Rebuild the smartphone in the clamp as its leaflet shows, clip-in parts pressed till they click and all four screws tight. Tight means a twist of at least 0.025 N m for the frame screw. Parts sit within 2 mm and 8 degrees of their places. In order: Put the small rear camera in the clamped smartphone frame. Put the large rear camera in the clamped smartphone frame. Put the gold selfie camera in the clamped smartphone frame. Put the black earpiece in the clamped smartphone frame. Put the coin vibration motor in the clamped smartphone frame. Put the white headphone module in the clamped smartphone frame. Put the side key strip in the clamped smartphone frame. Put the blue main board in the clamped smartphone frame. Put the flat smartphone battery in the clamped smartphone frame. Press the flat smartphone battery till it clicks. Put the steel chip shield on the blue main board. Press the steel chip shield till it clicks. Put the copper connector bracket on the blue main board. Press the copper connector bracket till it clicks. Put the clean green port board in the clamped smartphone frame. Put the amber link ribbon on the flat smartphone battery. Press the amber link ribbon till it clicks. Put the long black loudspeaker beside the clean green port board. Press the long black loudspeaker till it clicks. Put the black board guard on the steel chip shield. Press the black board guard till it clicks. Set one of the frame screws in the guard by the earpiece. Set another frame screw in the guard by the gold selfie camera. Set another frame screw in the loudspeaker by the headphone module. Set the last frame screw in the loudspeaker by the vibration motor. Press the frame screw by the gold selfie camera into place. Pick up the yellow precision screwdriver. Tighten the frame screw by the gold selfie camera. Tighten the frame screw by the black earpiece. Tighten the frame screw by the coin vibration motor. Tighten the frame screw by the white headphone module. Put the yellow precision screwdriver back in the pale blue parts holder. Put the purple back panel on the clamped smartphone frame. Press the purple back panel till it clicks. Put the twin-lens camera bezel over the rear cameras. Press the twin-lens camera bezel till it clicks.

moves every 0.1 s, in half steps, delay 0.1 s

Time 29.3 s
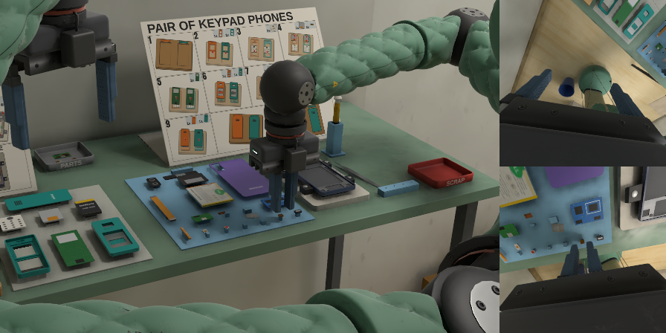C524 R517647529501600500588499547016e612589611 L448580446500600500564500577110e434575331

hold
hold
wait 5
R502506499500508500500
R501512497500516500500
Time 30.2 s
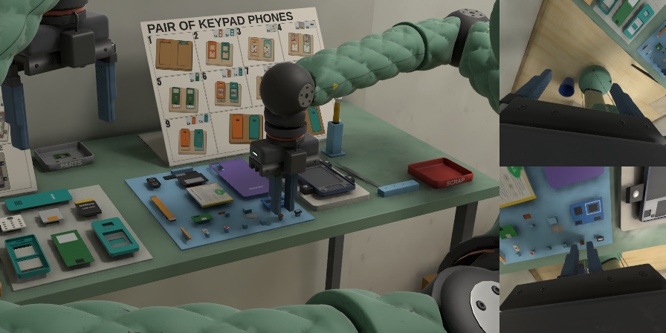C524 R517647529501600500589499546016e612589611 L448580446500600500564500577110e434575331

R502512499
R503508501
R503504501
hold
